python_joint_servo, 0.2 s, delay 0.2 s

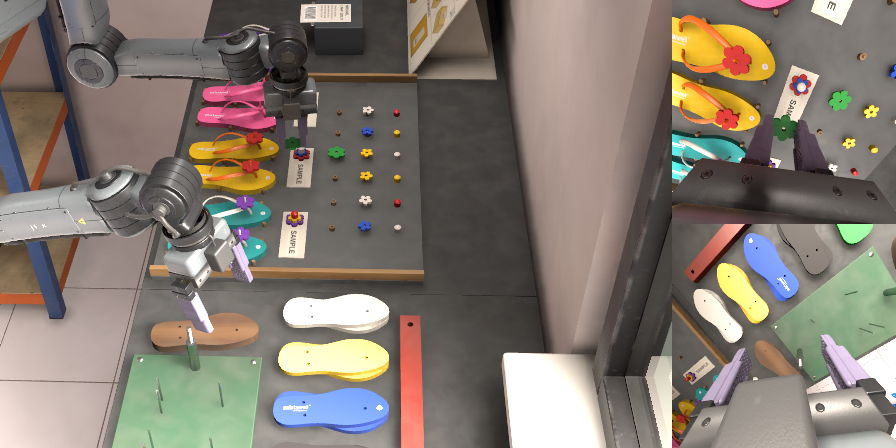R joints 18 -6 -16 97 0 -101 17, 545 -88 1005, 23 8 -97, 1 -100 -8, 94. L joints -7 1 19 109 18 -103 -89, 358 395 893, 0 -1 -100, 81 59 0, 29. Torso joints 548. Base. Camera 1195 -847 2080, -37 62 -69, 87 50 -1
right.servo_j([0.311, -0.098, -0.284, 1.691, 0.006, -1.767, 0.295])
right.gripper.move(0.094)
left.servo_j([-0.128, 0.024, 0.325, 1.907, 0.310, -1.804, -1.557])
left.gripper.move(0.029)
torso.move(0.548)
base.move(0.000, 0.000, 0.000)

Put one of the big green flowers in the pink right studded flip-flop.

right.servo_j([0.311, -0.097, -0.285, 1.691, 0.006, -1.767, 0.296])
left.servo_j([-0.211, -0.069, 0.569, 2.001, 0.254, -1.799, -1.821])
left.gripper.move(0.024)
